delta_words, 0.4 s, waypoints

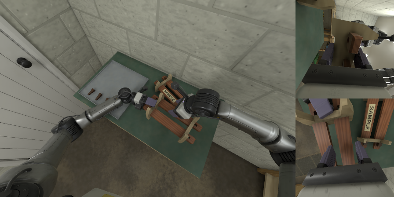R 136 495 188, -31 92 24, 62 1 78, 56. L 32 556 226, 92 -7 -39, -6 -100 5, 55. Base. Head 15 64. Camera 701, 0 90 44, 100 0 0

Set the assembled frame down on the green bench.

R left 10 down 35 away 8 tipaway 0 L up 1 tipright 1 close 10 B500500500 E499500
